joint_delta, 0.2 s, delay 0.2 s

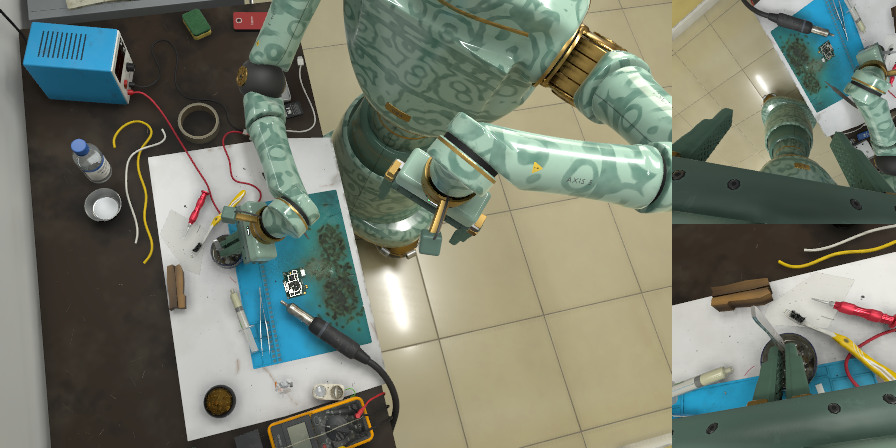R joints 47 6 -50 81 37 -127 130, 576 -138 49, 44 -45 -78, -70 -71 1, 6. L joints 143 32 -109 102 161 -108 98, 439 135 403, 0 0 -100, 0 -100 0, 110. Torso joints 288. Camera 752 92 1129, -30 -7 -95, -53 84 11

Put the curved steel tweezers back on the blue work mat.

R493471553548519402496499
